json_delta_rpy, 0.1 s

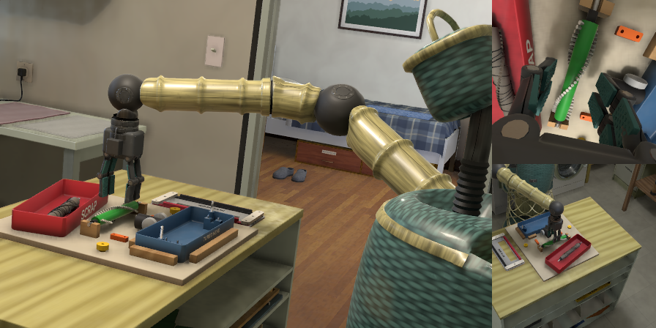R 889 78 93, 0 0 -100, -90 -44 0, 56. Camera -547 1063 575, 70 -68 -22, -67 -73 11

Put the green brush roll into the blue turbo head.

{"arm": {"position": {"x": -1.1, "y": 1.4, "z": -10.0}}}
